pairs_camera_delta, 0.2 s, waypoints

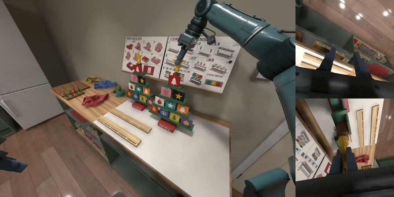R 155 -187 501, -29 69 66, -58 42 -70, 10. L -380 188 280, 6 71 70, -96 -14 23, 42. Base. Head -14 32. Camera 566, 0 -85 -53

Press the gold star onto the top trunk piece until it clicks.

R: position x=+0 y=+3 z=+2 grip=-10 | L: position x=+0 y=-1 z=+1 | base forward=+0 left=+0 turn_left=+0.0 | head pan=+0.2 tilt=-0.1
